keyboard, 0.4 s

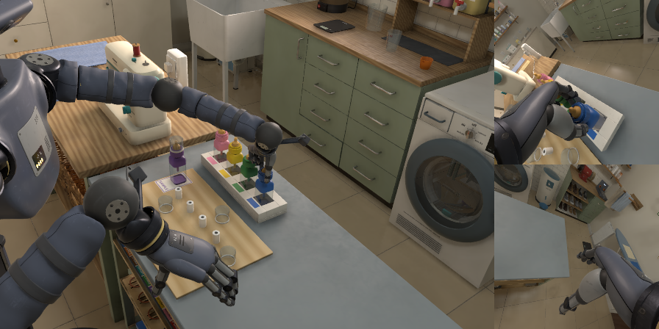R -65 608 514, 0 100 0, 100 0 6, 96, tips 15 -12 123, 21 106 124, 4 106 125, -13 107 122, -28 104 102. L 90 840 1167, 0 100 0, 9 0 -100, 49, tips 15 -15 125, 24 -78 125, 6 -79 125, -10 -40 66, -22 -39 60. Base. Camera 987, 2 57 82, 100 -4 0

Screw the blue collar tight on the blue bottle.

L> s1 q9 x23 thumb 1 -12 -3 index 0 6 -1 middle 0 6 -2 ring 0 0 -1 little 0 0 -1
